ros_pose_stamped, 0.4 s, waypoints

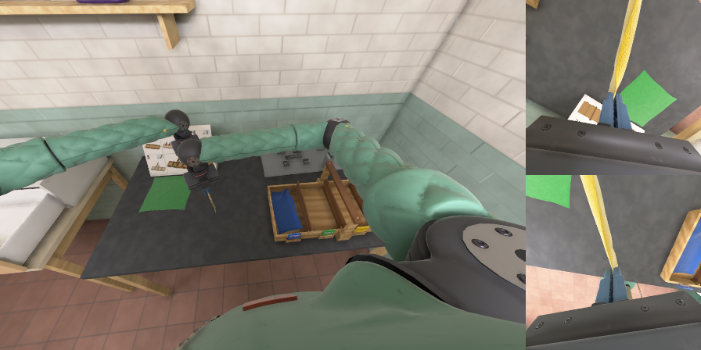R 609 39 287, 0 1 -100, 16 -99 -1, 3. L 814 75 286, 0 0 -100, -16 99 0, 3. Base. Head -20 48. Camera 142 -25 863, 62 -23 -75, -34 -94 0
right_pose: {position: {x: 0.6090, y: 0.0386, z: 0.2869}, orientation: {x: -0.997, y: -0.082, z: 0.000, w: 0.003}}
right_gripper: {position: 0.0026}
left_pose: {position: {x: 0.8144, y: 0.0746, z: 0.2862}, orientation: {x: 0.083, y: -0.997, z: 0.001, w: 0.002}}
left_gripper: {position: 0.0027}
base: {forward: 0.0000, left: 0.0000, turn_left: 0.000}
head: {pan: -0.350, tilt: 0.837}

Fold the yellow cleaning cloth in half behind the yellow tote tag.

right_pose: {position: {x: 0.6288, y: -0.0525, z: 0.3064}, orientation: {x: -0.991, y: -0.135, z: 0.001, w: 0.002}}
right_gripper: {position: 0.0045}
left_pose: {position: {x: 0.8286, y: 0.0052, z: 0.3056}, orientation: {x: 0.138, y: -0.990, z: 0.001, w: -0.001}}
left_gripper: {position: 0.0051}
base: {forward: 0.0001, left: -0.0001, turn_left: -0.001}
